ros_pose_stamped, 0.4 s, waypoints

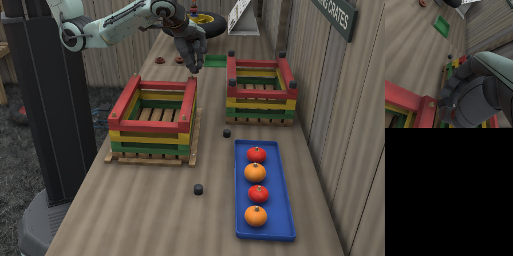R 380 414 1033, 18 19 -97, -72 70 0, 14, tips 18 40 148, 31 73 149, 8 74 149, -14 52 67. Base. Camera 1414 -59 1483, -78 35 -52, 41 91 0
pose: {position: {x: 0.3797, y: 0.4135, z: 1.0326}, orientation: {x: -0.387, y: 0.913, z: 0.052, w: 0.121}}
gripper: {position: 0.0141}
thumb: {thumb_x: 0.0184, thumb_y: 0.0403, thumb_z: 0.1476}
index: {index_x: 0.0308, index_y: 0.0727, index_z: 0.1485}
middle: {middle_x: 0.0077, middle_y: 0.0742, middle_z: 0.1491}
ring: {ring_x: -0.0136, ring_y: 0.0517, ring_z: 0.0672}
base: {forward: 0.0000, left: 0.0000, turn_left: 0.000}

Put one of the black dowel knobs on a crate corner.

pose: {position: {x: 0.3754, y: 0.4054, z: 1.0238}, orientation: {x: -0.387, y: 0.913, z: 0.052, w: 0.121}}
gripper: {position: 0.0000}
thumb: {thumb_x: 0.0179, thumb_y: 0.0542, thumb_z: 0.1432}
index: {index_x: 0.0300, index_y: 0.0686, index_z: 0.1473}
middle: {middle_x: 0.0075, middle_y: 0.0651, middle_z: 0.1451}
ring: {ring_x: -0.0135, ring_y: 0.0510, ring_z: 0.0675}
base: {forward: 0.0000, left: 0.0000, turn_left: 0.001}
